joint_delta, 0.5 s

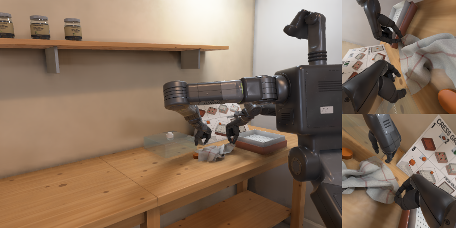R joints 73 -6 -87 96 29 -85 70, 399 199 750, 1 0 -100, 87 49 1, 0, tips 16 40 123, 17 54 124, 6 45 63, -10 43 56, -22 42 51. L joints 83 89 -97 115 98 -28 -62, 434 361 744, 37 14 -92, -35 94 0, 23, tips 14 -20 124, 16 -73 126, 6 -43 74, -10 -40 65, -22 -40 59. Torso joints 182. Base. Camera -890 727 1156, 97 -15 -18, -16 -99 -2

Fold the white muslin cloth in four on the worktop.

Rt500507498i501494498m500499501r500500500l500500500 L503478509463599442418501t500500500i499500499m500500500r500500501l500500500 B500500500
